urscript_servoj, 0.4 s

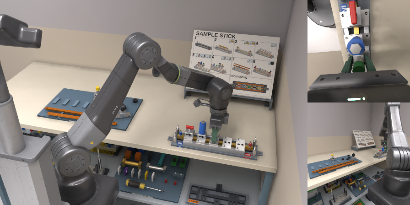R joints 46 49 68 0 64 -135, 427 -468 58, 0 0 -100, 100 -1 0, 35. Torso joints 466. Base. Camera -699 -518 933, 81 23 -54, 26 -96 -1
servoj([0.7962, 0.8494, 1.1812, 0.0018, 1.1132, -2.3593])
rq_move(173)
set_torso([0.466])
set_base([0.000, 0.000, 0.0000])

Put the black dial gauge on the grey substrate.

servoj([0.7939, 0.7842, 1.1377, 0.0017, 1.2204, -2.3568])
rq_move(161)
set_base([0.000, 0.000, 0.0001])
